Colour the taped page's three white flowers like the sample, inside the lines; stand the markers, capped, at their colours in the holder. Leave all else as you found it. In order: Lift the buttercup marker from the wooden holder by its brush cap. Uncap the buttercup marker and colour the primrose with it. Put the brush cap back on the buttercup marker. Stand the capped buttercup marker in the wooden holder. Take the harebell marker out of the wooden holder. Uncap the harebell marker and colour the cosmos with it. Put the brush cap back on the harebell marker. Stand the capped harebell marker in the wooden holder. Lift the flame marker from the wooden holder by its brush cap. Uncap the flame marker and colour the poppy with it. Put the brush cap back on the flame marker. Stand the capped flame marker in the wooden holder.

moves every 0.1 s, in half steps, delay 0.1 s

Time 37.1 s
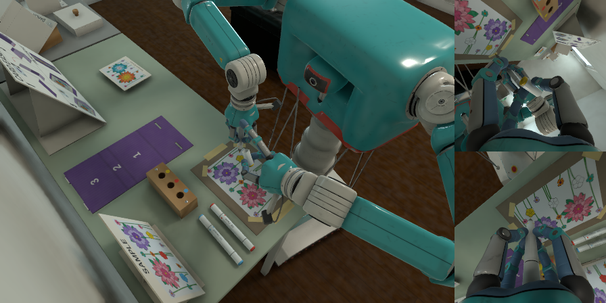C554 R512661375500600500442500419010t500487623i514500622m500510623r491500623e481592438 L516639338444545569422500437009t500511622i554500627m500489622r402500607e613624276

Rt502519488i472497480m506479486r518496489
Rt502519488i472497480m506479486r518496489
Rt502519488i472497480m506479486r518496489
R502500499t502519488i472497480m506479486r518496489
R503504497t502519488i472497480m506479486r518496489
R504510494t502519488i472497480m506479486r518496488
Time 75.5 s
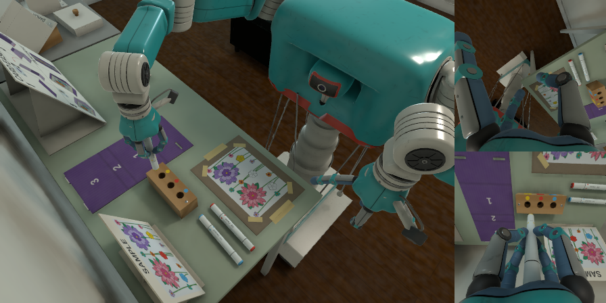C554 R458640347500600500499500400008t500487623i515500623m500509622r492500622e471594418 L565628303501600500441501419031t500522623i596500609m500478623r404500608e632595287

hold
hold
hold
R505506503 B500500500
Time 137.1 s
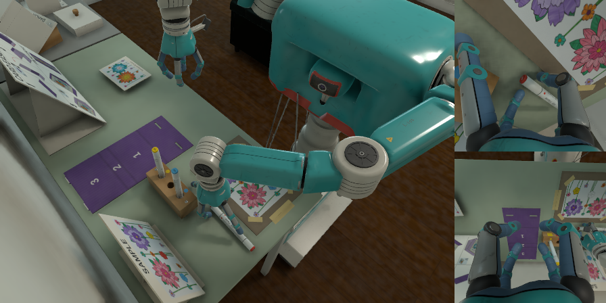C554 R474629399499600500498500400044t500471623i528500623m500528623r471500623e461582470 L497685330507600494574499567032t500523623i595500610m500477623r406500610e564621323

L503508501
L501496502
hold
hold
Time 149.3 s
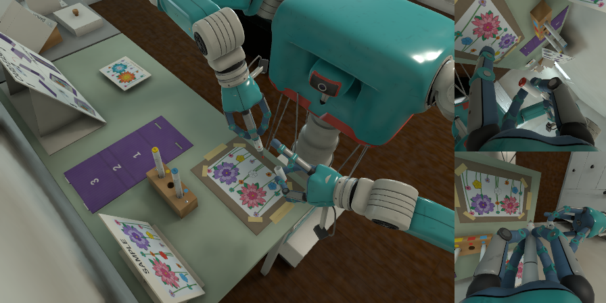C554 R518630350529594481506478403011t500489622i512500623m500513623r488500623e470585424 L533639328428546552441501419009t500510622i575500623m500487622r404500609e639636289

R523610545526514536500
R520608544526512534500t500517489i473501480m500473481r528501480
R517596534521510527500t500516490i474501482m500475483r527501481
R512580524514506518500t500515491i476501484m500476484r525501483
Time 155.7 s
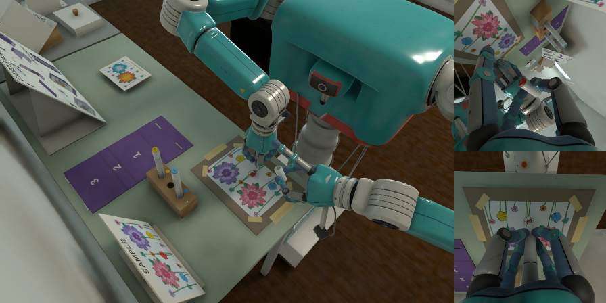C554 R524668362499600500498500400011t500489622i512500623m500513623r488500623e477592412 L533639328428546552441501419009t500510622i575500623m500487622r404500609e639636289

R494498506t500514491i475502483m499476484r526502482
R491498505t500516491i474502482m499475483r527502481
R492500501t500515491i475502483m499476484r526502482
R491498499i475502483m499476484r526502482
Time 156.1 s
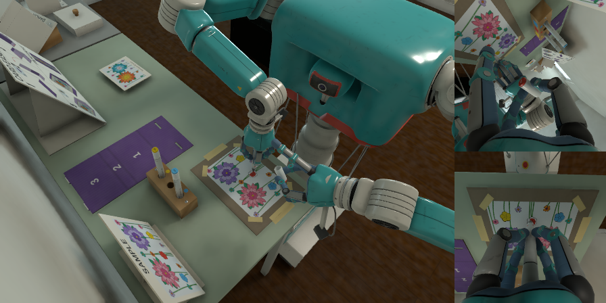C554 R523668363500600500498500400011t500489622i512500623m500513623r488500623e476592413 L533639328428546552441501419009t500510622i575500623m500487622r404500609e639636289

R492498496t500516490i474502482m499475483r527502481
R494498494t500515491i475502483m499476484r526502482
R497498490t500516490i474502482m499475483r527502481
R501498491t500515491i475502483m499476484r526502482
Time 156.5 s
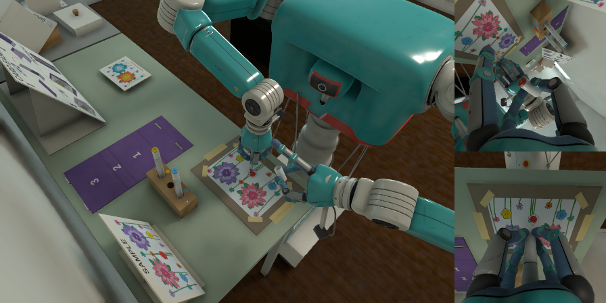C554 R521668362499600500498500400011t500488622i512500623m500513623r488500623e476593413 L533639328428546552441501419009t500510622i575500623m500487622r404500609e639636289

R501498491t500516490i474502482m499475483r527502481
R502498493t500515491i475502483m499476484r526502482
R501498496i475502483m499476484r526502482
Ri475502483m499476484r526502482
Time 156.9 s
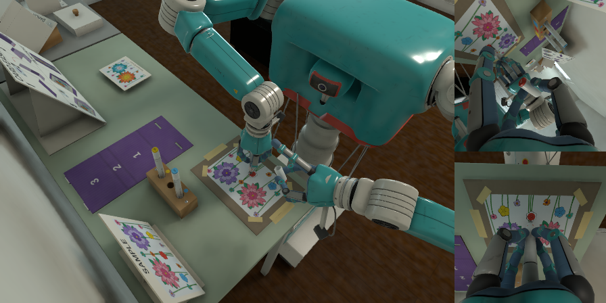C554 R521668360499600500498500400011t500488622i512500623m500513623r488500623e476593412 L533639328428546552441501419009t500510622i575500623m500487622r404500609e639636289

Ri475502483m499476484r526502482
Ri475502483m499476484r526502482
Ri475502483m499476484r526502482
R502498499i475502483m499476484r526502482
R506498498i475502483m499476484r526502482
R508498498i475502483m499476484r526502482
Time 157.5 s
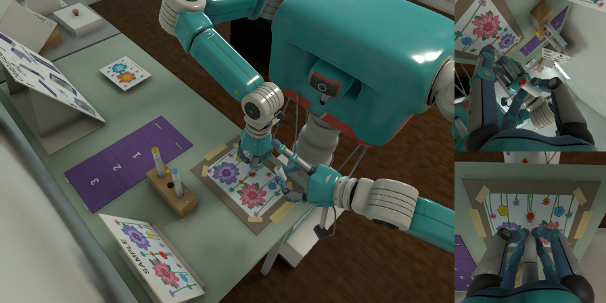C554 R521668360499600500498500400011t500488622i512500623m500513623r488500623e477593412 L533639328428546552441501419009t500510622i575500623m500487622r404500609e639636289

R508500499i475502483m499476484r526502482
R506498500i475502483m499476484r526502482
R506498500t500516490i474502482m499475483r527502481
R506498498t500515491i475502483m499476484r526502482
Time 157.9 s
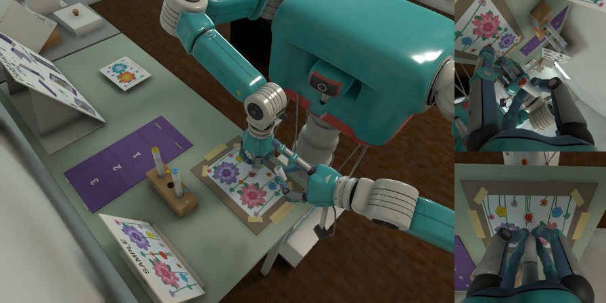C554 R523668359499600500498500400011t500488622i512500623m500513623r488500623e477593411 L533639328428546552441501419009t500510622i575500623m500487622r404500609e639636289

R508498498i475502483m499476484r526502482
R508498499i475502483m499476484r526502482
R508498504i475502483m499476484r526502482
R506500506i475502483m499476484r526502482
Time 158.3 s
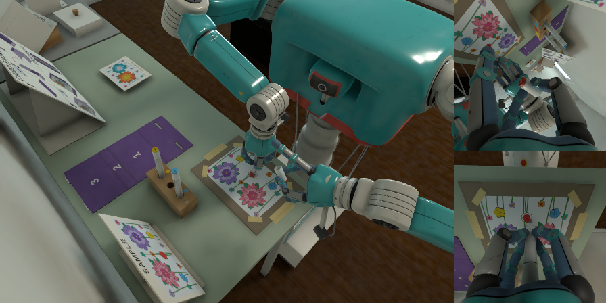C554 R524668359499600500498500400011t500489622i512500623m500513623r488500623e478593410 L533639328428546552441501419009t500510622i575500623m500487622r404500609e639636289

R504498507i475502483m499476484r526502482
R504498507t500516490i474502482m499475483r527502481
R506498504t500515491i475502483m499476484r526502482
R506500504i475502483m499476484r526502482
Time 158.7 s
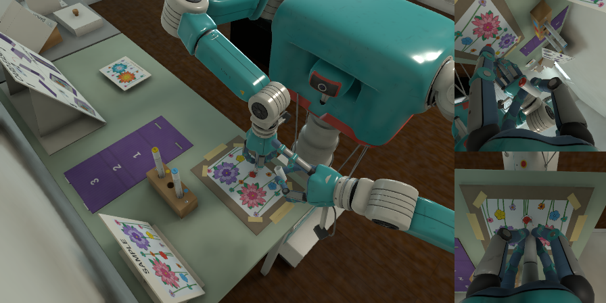C554 R525668360499600500498500400011t500489622i512500623m500513623r488500623e478593410 L533639328428546552441501419009t500510622i575500623m500487622r404500609e639636289

R506498504i475502483m499476484r526502482
R504498507t500516490i474502482m499475483r527502481
R502500508t500515491i475502483m499476485r526502482
R498498507i475502483m499476484r526502482
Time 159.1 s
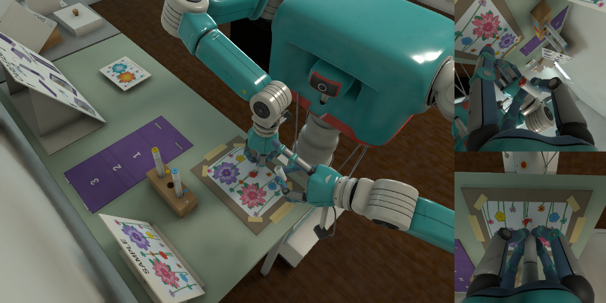C554 R526668361499600500498500400011t500489622i512500623m500513623r488500623e478593410 L533639328428546552441501419009t500510622i575500623m500487622r404500609e639636289

R498498507i475502483m499476484r526502482
R498498507i475502483m499476484r526502482
R501498508i475502483m499476484r526502482
R501500508i475502483m499476484r526502482
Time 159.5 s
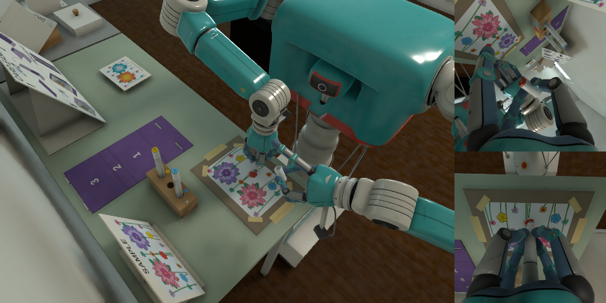C554 R525668362499600500498500400011t500489622i512500623m500513623r488500623e477593411 L533639328428546552441501419009t500510622i575500623m500487622r404500609e639636289

R500498506i475502483m499476484r526502482
R498498507t500516490i474502482m499475483r527502481
R496498506t500515491i475502483m499476484r526502482
R494498502i475502483m499476484r526502482
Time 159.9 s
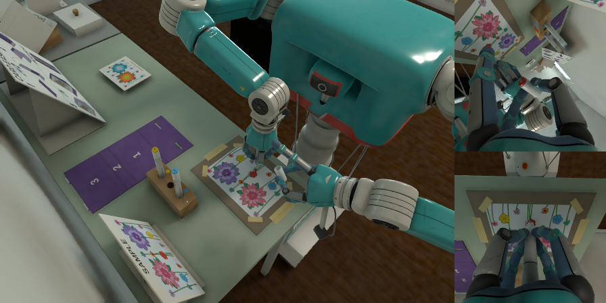C554 R525668363499600500498500400011t500489622i512500623m500513623r488500623e476592412 L533639328428546552441501419009t500510622i575500623m500487622r404500609e639636289

R494500500i475502483m499476484r526502482
R496500501i475502483m499476485r526502482
R495498504t500516490i474502482m499475483r527502481
R495498504t500518488i471502478m499472480r530502477
